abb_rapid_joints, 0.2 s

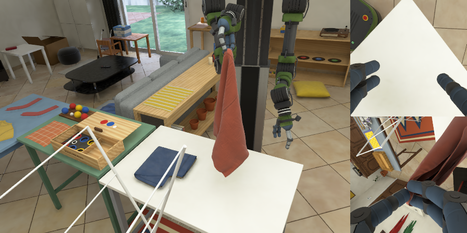R joints -26 35 124 -36 -78 -146, 659 -40 1502, 73 13 -67, -66 39 -65, 0, tips 0 -6 141, 12 7 144, -12 7 145. L joints -4 5 94 -23 -66 -143, 558 230 1005, 0 0 -100, 86 50 0, 80, tips 0 49 145, 12 -48 146, -12 -48 146. Torso joints 843. Base. Camera 1729 155 1852, -79 -33 -52, -34 94 -9
T_ROB_R: MoveAbsJ [-26.1,35.3,123.7,-35.5,-78.1,-145.8], vmax, fine, tool0;
T_ROB_R: g_MoveTo 0.0;
T_ROB_R: Set_thumb [0.0,-6.3,141.4];
T_ROB_R: Set_index [11.5,6.6,144.1];
T_ROB_R: Set_middle [-11.5,7.3,144.5];
T_ROB_L: MoveAbsJ [-3.7,5.1,93.7,-23.2,-65.9,-142.8], vmax, fine, tool0;
T_ROB_L: g_MoveTo 79.9;
T_ROB_L: Set_thumb [0.0,49.1,145.4];
T_ROB_L: Set_index [11.5,-47.9,146.2];
T_ROB_L: Set_middle [-11.5,-47.9,146.2];
Set_torso [842.6];
Set_base [0.0,0.0,0.0];

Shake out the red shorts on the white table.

T_ROB_R: MoveAbsJ [-26.1,35.3,123.8,-35.5,-78.1,-145.8], vmax, fine, tool0;
T_ROB_R: Set_thumb [0.0,12.6,130.0];
T_ROB_R: Set_index [11.5,-8.9,136.2];
T_ROB_R: Set_middle [-11.5,-10.6,135.3];
T_ROB_L: g_MoveTo 80.1;
T_ROB_L: Set_index [11.5,-48.3,146.2];
T_ROB_L: Set_middle [-11.5,-48.3,146.2];
